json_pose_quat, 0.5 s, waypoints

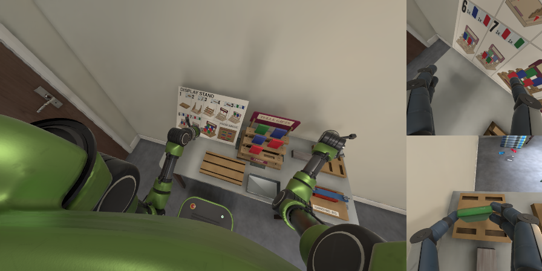R 629 -586 129, 9 -73 -68, -99 -13 1, 53, tips 0 -35 145, 12 36 147, -12 35 147. L 500 228 112, 47 33 -82, 57 -82 0, 126, tips 0 75 145, 12 -74 147, -12 -74 147. Base. Camera 99 19 808, 49 16 -86, 30 -95 0
{"right": {"position": [0.629, -0.586, 0.129], "rotation": [0.267, 0.689, -0.603, 0.301], "gripper": 0.053, "thumb": [0.000, -0.035, 0.145], "index": [0.012, 0.036, 0.147], "middle": [-0.012, 0.035, 0.147]}, "left": {"position": [0.500, 0.228, 0.112], "rotation": [0.090, -0.911, -0.285, -0.285], "gripper": 0.126, "thumb": [0.000, 0.075, 0.145], "index": [0.012, -0.074, 0.147], "middle": [-0.012, -0.074, 0.147]}, "base": [0.000, 0.000, 0.000]}

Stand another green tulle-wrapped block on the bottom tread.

{"right": {"position": [0.532, -0.441, 0.162], "rotation": [0.160, 0.850, -0.358, 0.352], "gripper": 0.038, "thumb": [0.000, -0.025, 0.143], "index": [0.012, 0.025, 0.146], "middle": [-0.012, 0.026, 0.146]}}
